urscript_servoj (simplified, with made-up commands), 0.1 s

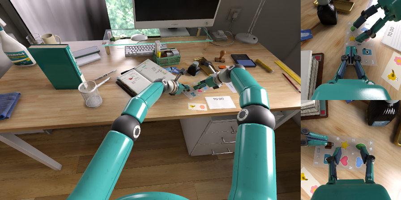R joints 17 62 36 16 56 113, 745 -317 17, 49 38 -79, 62 -79 0, 56. L joints -24 85 31 36 29 114, 724 -234 20, 46 -73 -51, -85 -53 0, 0. Torso joints 469. Camera 137 -2 604, 65 -2 -76, -4 -100 0
right: servoj([0.3018, 1.0829, 0.6339, 0.2778, 0.9763, 1.9754])
right: rq_move(107)
left: servoj([-0.4107, 1.4850, 0.5377, 0.6259, 0.5004, 1.9822])
left: rq_move(255)
set_torso([0.469])

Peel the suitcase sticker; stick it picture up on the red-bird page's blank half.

right: servoj([0.3034, 1.0950, 0.6287, 0.2736, 0.9712, 1.9771])
right: rq_move(108)
left: servoj([-0.4120, 1.4900, 0.5201, 0.6105, 0.5105, 2.0009])
left: rq_move(253)
